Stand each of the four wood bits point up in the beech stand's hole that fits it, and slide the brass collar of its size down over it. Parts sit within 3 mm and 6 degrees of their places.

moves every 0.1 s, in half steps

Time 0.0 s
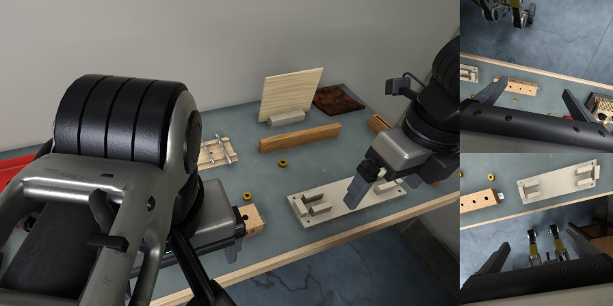C548 R563590309500600500594500533110e635537303 L489583276500600500406500467110e484536205

hold
B504500500
B514500500
B528500500
B541500500
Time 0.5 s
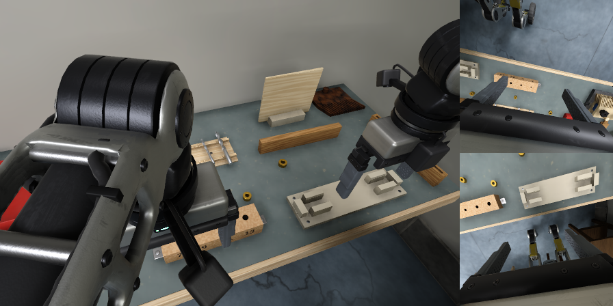C548 R561590316500600500594500533110e634537309 L486583283500600500406500467110e482536210

B551500501
B559500501
B563500501
B563500500
B560500500
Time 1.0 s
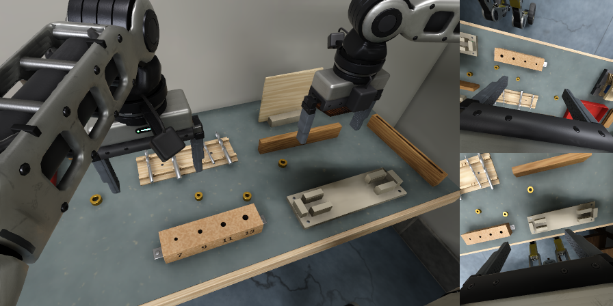C548 R550590346500600500594500533110e623537338 L476583313500600500406500466110e472537238

B554500500
B545500501
B534500501
B520500500
B507500500
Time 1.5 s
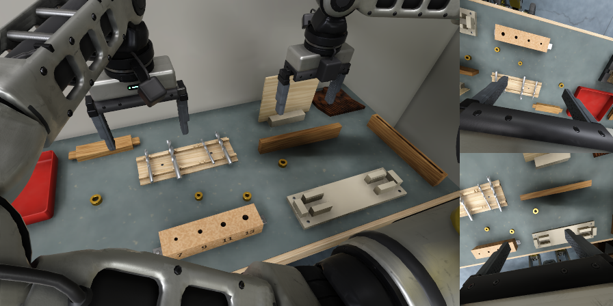C548 R543590364500600500594500533110e616538358 L469583331500600500406500466110e464536259

hold
hold
hold
hold
hold
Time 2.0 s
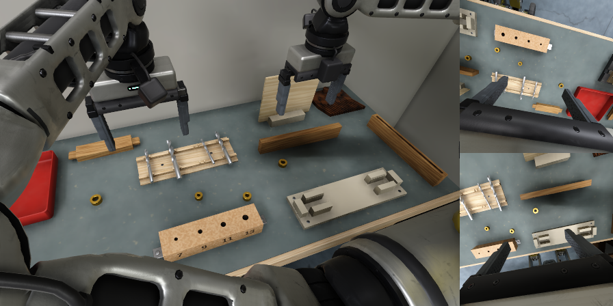C548 R544590363500600500594500534110e616537358 L469583330500600500406500466110e464536259

L489506509508502503500
L474512518515506506500
L456520530525510510500
L442526542534512515500
L427532556544518522500
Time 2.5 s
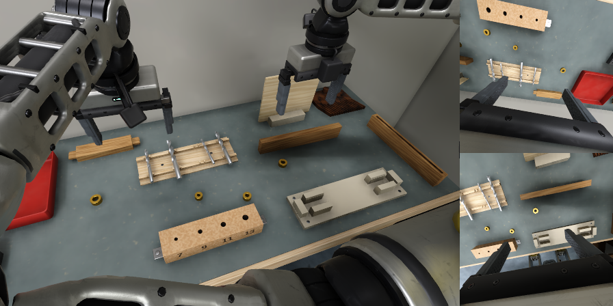C548 R544590363500600500594500534110e616537358 L459588338492597521404498474110e461542256

L417532566552526528500
L421526571557532534500
L432520569557534537500
L452510566557538541500
L473500562555540543500
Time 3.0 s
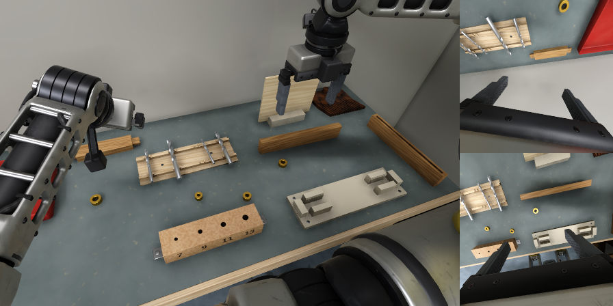C548 R544590363500600500594500534110e616537358 L442593356479569569404473498110e453562247

L496492556553540543500
L514488549553540543500
L534482542552542545500
L551478532550542544500
L562476523548538540500
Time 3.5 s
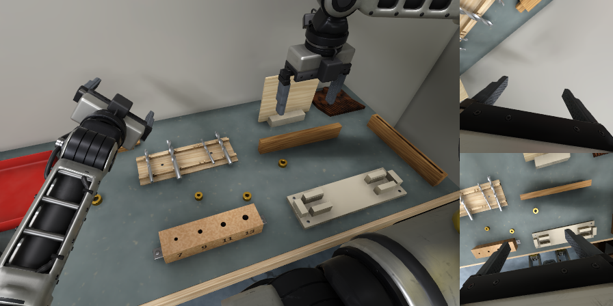C548 R544590363500600500594500534110e616537358 L449589367493523597424436509110e452581242

L567476514544534534500
L581476504544534534500
L598472494549536538500
L602478492555540537460
L591492494554542534460e507572527
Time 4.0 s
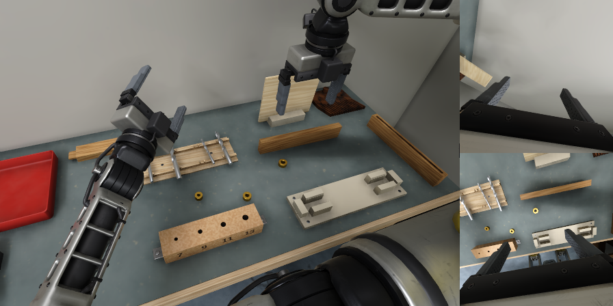C548 R544590363500600500594500534110e616537358 L473583367525481595451413496087e453596242

L569514503548544530460e503558547
L544540514532546523460e499540563
L524556522519546521468
L524564522509552529500
L531570518499560539500
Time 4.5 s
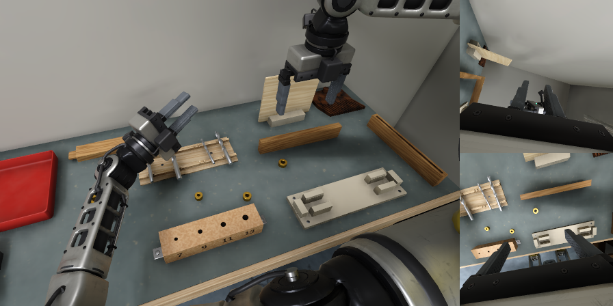C548 R544590363500600500594500534110e616537358 L482593371563471572467406491031e453607259

L532572513489560549500
L526572509484556553500
L515568503479550556500
L506566499477546560500
L494560498476540564500
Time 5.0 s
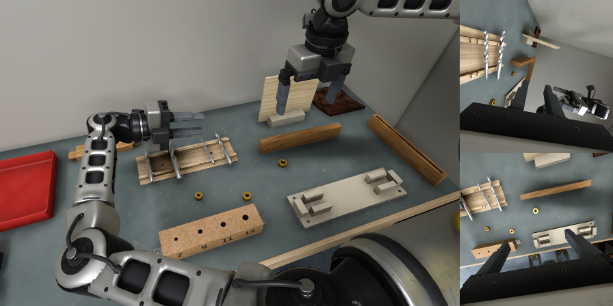C548 R544590363500600500594500534110e616537358 L488613373593524528521403513031e456603286

L486558499475534566500
L476552500472528569500
L467546498473522572500
L461536499475514568500
L458528499476508564500
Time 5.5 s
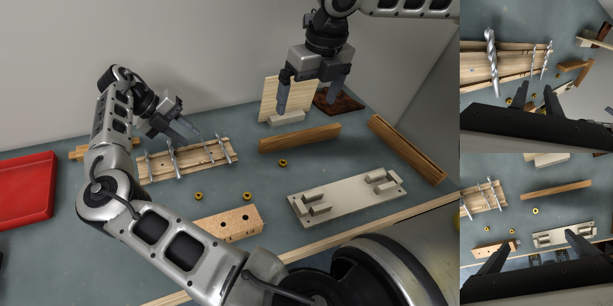C548 R544590363500600500594500534110e616537358 L481624373568574500572434523031e461590303

L456520500478502561500
L454512502481498560500
L456508500482496559500
L458504499483496554500
L466502500487496542500
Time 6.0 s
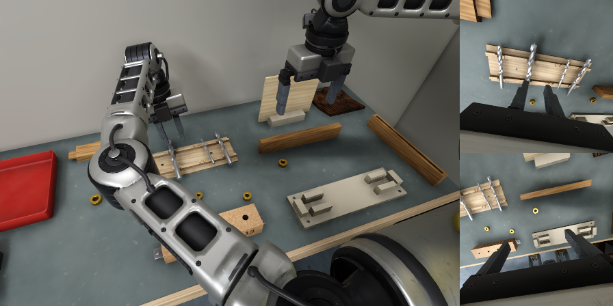C548 R544590363500600500594500534110e616538358 L468627373517597483594489532031e466581310

L474502501490496530500
L486502499495498516500
L496500499
L500500500
L502500501500500500500
hold
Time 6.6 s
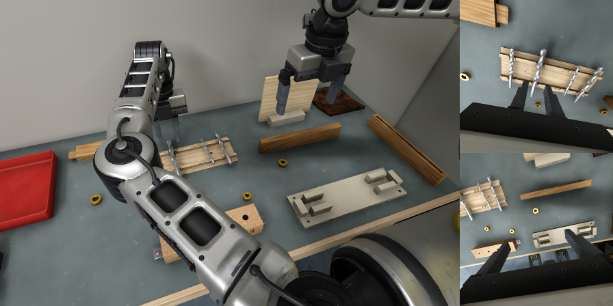C548 R544590363500600500594500534110e616538358 L465628373507598480594500534031e467579312

L500500500
hold
hold
L502516497
L502534494
L501548491
